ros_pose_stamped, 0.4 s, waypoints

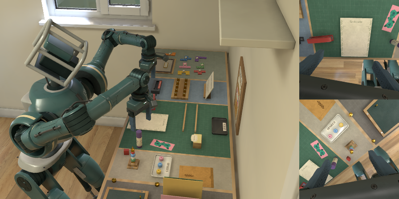R 398 22 263, 0 0 -100, -30 -95 0, 85. L 288 392 237, 0 0 -100, 0 -100 0, 110. Base. Camera 853 -1018 1104, -31 78 -54, 93 36 -2
right_pose: {position: {x: 0.3981, y: 0.0216, z: 0.2634}, orientation: {x: 0.988, y: -0.154, z: 0.000, w: 0.000}}
right_gripper: {position: 0.0851}
left_pose: {position: {x: 0.2876, y: 0.3920, z: 0.2369}, orientation: {x: -1.000, y: 0.000, z: 0.000, w: 0.000}}
left_gripper: {position: 0.1100}
base: {forward: 0.0000, left: 0.0000, turn_left: 0.000}

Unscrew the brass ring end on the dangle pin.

right_pose: {position: {x: 0.3750, y: 0.0329, z: 0.2301}, orientation: {x: 0.864, y: -0.504, z: 0.001, w: 0.001}}
right_gripper: {position: 0.0316}
left_pose: {position: {x: 0.2875, y: 0.3920, z: 0.2369}, orientation: {x: -1.000, y: 0.000, z: 0.000, w: 0.000}}
